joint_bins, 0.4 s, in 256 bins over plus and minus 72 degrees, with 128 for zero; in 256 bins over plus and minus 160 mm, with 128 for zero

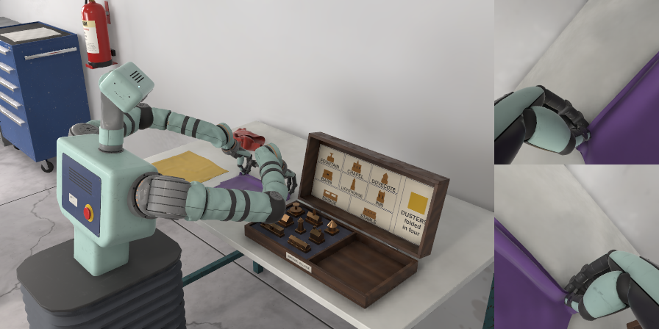R joints 72 32 -51 78 62 -89 82, 652 -87 20, 0 1 -100, 100 -1 0, 0, tips 12 37 102, 19 47 105, 3 47 104. L joints 88 47 -83 82 73 -67 85, 654 137 20, 0 0 -100, -100 1 0, 0, tips 15 -37 103, 18 -48 105, 4 -41 102. Torso joints 200. Base. Camera -559 -1291 953, 59 68 -43, 75 -66 -3

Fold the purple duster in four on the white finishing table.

128 128 128 128 128 128 128 93 125 92 141 129 155 136 128 146 132 128 128 128 128 128 128 128 93 124 165 141 130 100 136 128 109 132 128 128 128 128
